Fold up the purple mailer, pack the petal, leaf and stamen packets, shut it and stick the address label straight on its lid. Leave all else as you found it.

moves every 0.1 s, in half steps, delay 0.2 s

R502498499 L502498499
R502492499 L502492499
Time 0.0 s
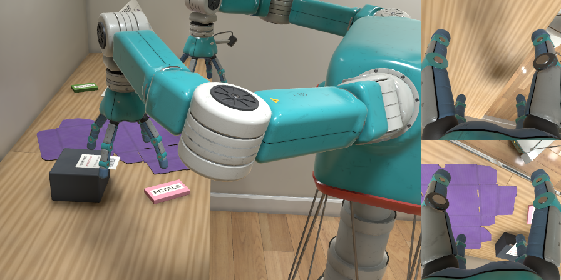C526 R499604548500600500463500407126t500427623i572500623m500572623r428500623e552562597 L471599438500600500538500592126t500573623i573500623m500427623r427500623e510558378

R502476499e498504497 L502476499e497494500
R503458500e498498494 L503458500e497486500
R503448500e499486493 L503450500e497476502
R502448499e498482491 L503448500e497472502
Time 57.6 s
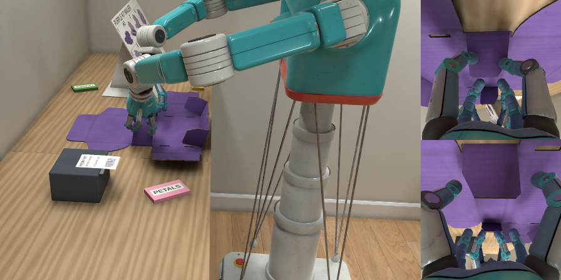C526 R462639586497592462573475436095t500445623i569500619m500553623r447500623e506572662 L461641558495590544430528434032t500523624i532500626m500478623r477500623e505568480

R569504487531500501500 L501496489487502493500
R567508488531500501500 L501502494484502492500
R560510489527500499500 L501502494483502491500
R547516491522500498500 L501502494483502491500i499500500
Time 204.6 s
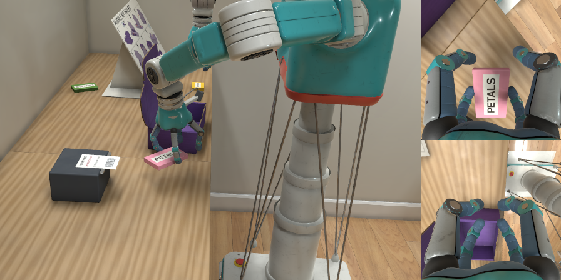C526 R499615619500600500568500426032t500477623i522500623m500522623r478500623e512546688 L490633518513598517599486507079t500547624i535500622m500455623r454500623e520546457

L499478605501462504500
L500482607502466503500e453500563
L500486604503468500500e455500566
L500492604504470499500e455508576
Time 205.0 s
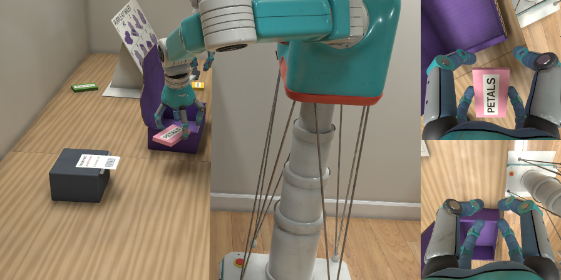C526 R499615619500600500568500426032t500477623i522500623m500522623r478500623e512546688 L489628541506598520594488533079t500547624i535500622m500455623r454500623e510546469

L500496607505472496500e459512578
L500500607505474496500e464514584
L501502601505476496500
L500500587505480496500
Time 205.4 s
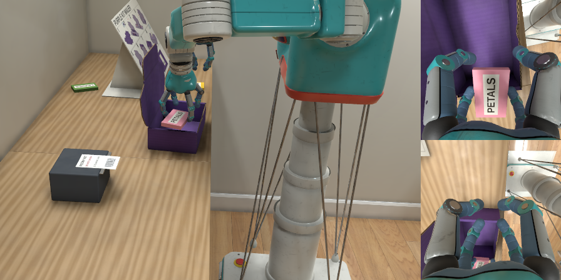C526 R499616619500600500568500426032t500477623i522500623m500522623r478500623e512546688 L489628564503597523584485552079t500547624i535500622m500455623r454500623e501548487

L501500563503484498500
L502498534
hold
L501498502500500500500
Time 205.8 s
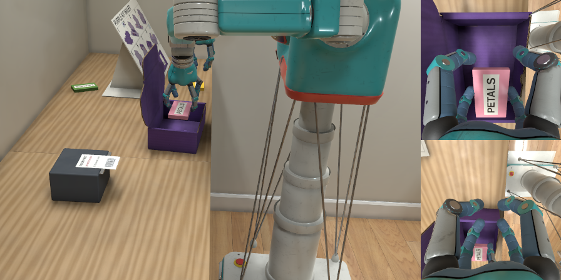C526 R499615619500600500568500426032t500477623i522500623m500522623r478500623e512546688 L489629578502597526577482561079t500547624i535500622m500455623r454500623e497551498

L502498499
hold
L502500499
L503520500500502500500
L501540502500504500500
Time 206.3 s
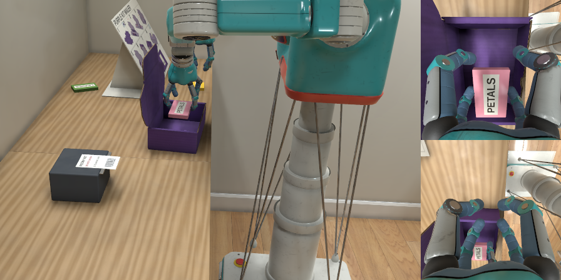C526 R499615619500600500568500426032t500477623i522500623m500522623r478500623e512546688 L489629579503597526577482561079t500547624i535500622m500455623r454500623e497551498

L501552502500504500500
L503554500
L503550500
L503542500
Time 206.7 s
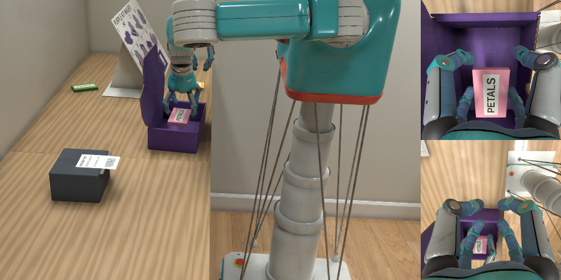C526 R499615619500600500568500426032t500477623i522500623m500522623r478500623e512546688 L489638579503597525579482559079t500547624i535500622m500455623r454500623e497558500

L502530499
L502522499
hold
L503500500
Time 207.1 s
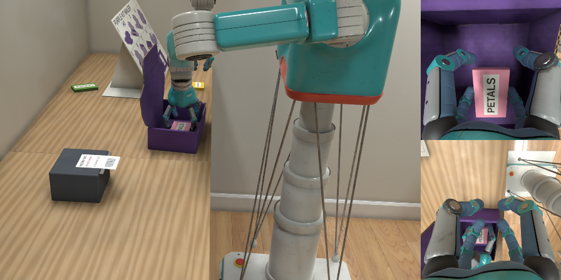C526 R499615619500600500568500426032t500477623i522500623m500522623r478500623e512546688 L489647579503597525579482559079t500547624i535500622m500455623r454500623e498563502

hold
hold
L501496502i502500500m500508499r508500499
L502496503t500503500i509500501m500501500r502500500
L502496503t500507500i516500501m500493500r494500500
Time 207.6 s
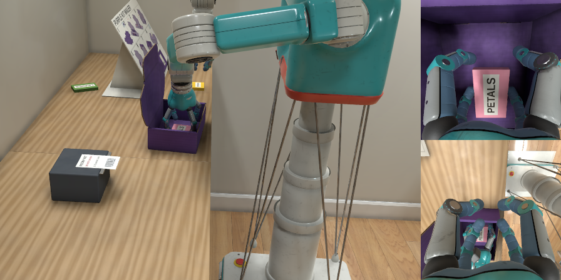C526 R499615619500600500568500426032t500477623i522500623m500522623r478500623e512546688 L489648579503597525579482559079t500547624i536500622m500455623r454500623e498564502

L501494504t500507500i517500501m500491500r491500500
L501484504i512500500m500491500r491500500
L501474502m500495500r495500500
L502458499
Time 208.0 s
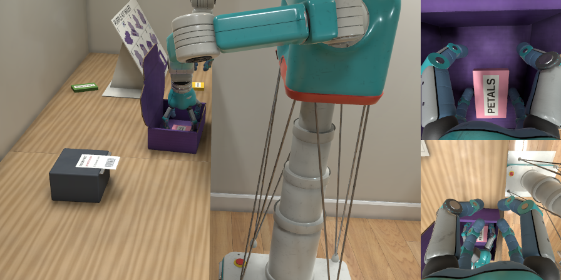C526 R499615619500600500568500426032t500477623i522500623m500522623r478500623e512546688 L489647580503597525579482559094t500554624i552500624m500447623r447500623e498563502

L502446499
L503432500
L501424502e498448494
L500434500
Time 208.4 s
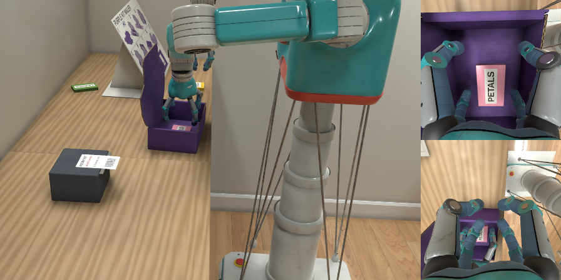C526 R499615619500600500568500426032t500477623i522500623m500522623r478500623e512546688 L489636580503597526579482559096t500555624i554500623m500445623r445500623e497556500

L500452500
L500472500
hold
L503498500
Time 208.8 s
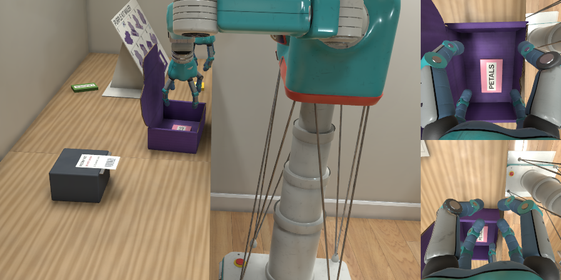C526 R499615619500600500568500426032t500477623i522500623m500522623r478500623e512547688 L489625580503597525579482559096t500555624i554500623m500445623r445500623e497549499

hold
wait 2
B498500497
B492500488
B485500474
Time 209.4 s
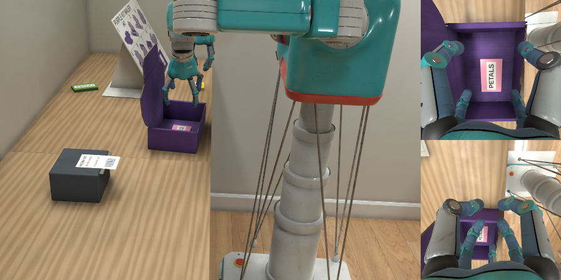C526 R499616619500600500567500426032t500477623i522500623m500522623r478500623e512547689 L489626580503597525579482559096t500555624i554500623m500445623r445500623e497549499

R507496502500500500500 B477500464
R506496501 L504496502 B470498453
B465498441
R503496500 B461497427
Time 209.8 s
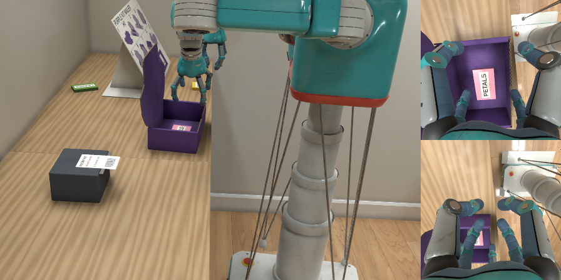C526 R513616625500600500560500420032t500477623i522500623m500522623r478500623e533547693 L499626587506597525584482551096t500555624i554500623m500445623r445500623e499549506

B457496419
B456495412
R500498500 L501498502 B457494403
R501498502500502500500 B460493404
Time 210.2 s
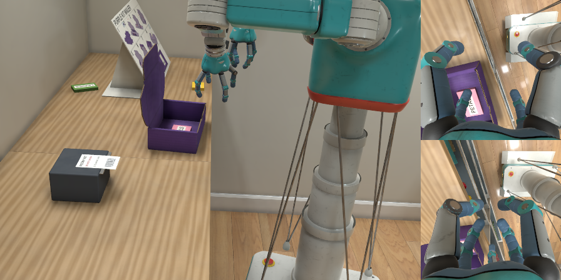C526 R539615633500600500545500411032t500477623i522500623m500522623r478500623e570547697 L519626598510597524592482536096t500555624i554500623m500445623r445500623e505549518

L498498501 B463491408
B469490416
B475488427
B483487439
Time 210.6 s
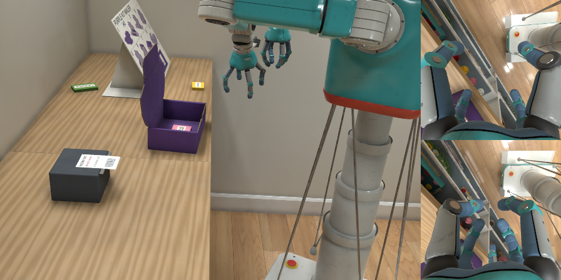C526 R566615638500600500528500404032t500477623i522500623m500522623r478500623e608547695 L540625607514597521597482519096t500555624i554500623m500445623r445500623e511549532

B491486451
L499498498
hold
R496498498500498500500
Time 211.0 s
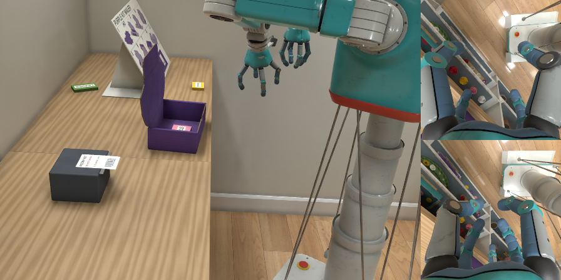C526 R578615641500600500517500401032t500477623i522500623m500522623r478500623e625547693 L549625613516597520598482508096t500555624i554500623m500445623r445500623e512549541

hold
hold
L502498499
hold
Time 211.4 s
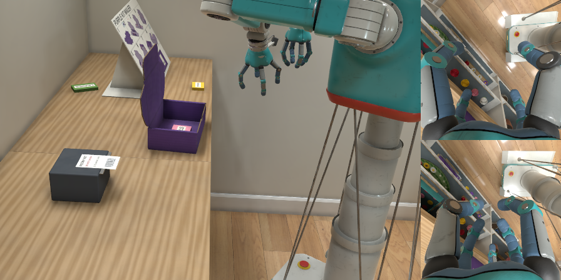C526 R578615641500600500517500402032t500477623i522500623m500522623r478500623e626547693 L549625614516597520598482507096t500555624i554500623m500445623r445500623e512549542

hold
hold
hold
B501500498
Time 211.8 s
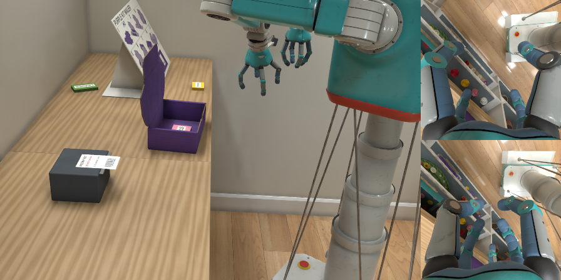C526 R577615642500600500517500401032t500477623i522500623m500522623r478500623e626547693 L548626614516597520598482507096t500555624i554500623m500445623r445500623e512549542

B506500490
B515500476
B523499466
B530499462
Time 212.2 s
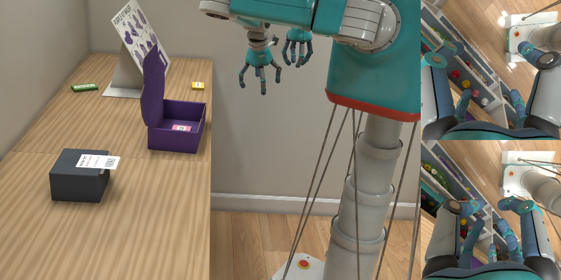C526 R579615645500600500513500401032t500477623i522500623m500522623r478500623e630547695 L549625619517597519598482503096t500555624i554500623m500445623r445500623e509549549

L498498501 B535498455
L500498500 B539496449
R502498503 B543494447
B545493446
